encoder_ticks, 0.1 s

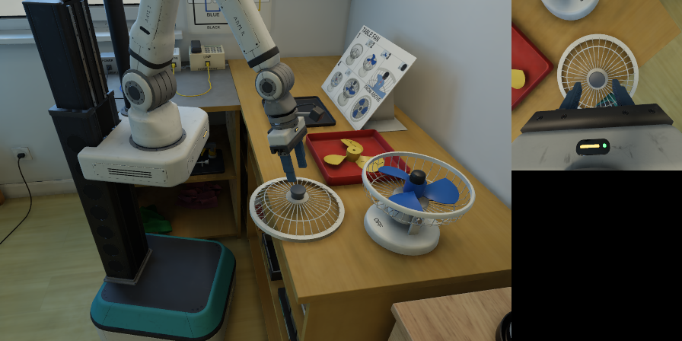R joints 21 15 132 -1 14 1, 476 -157 120, 30 -12 -95, -35 -94 0, 58. Torso joints 476. Base. Camera 464 -886 630, -10 81 -58, 99 13 2
2282,2220,3550,2037,2210,2058,58,476,0,0,2048

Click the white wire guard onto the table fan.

2282,2228,3549,2036,2204,2060,58,476,0,0,2048
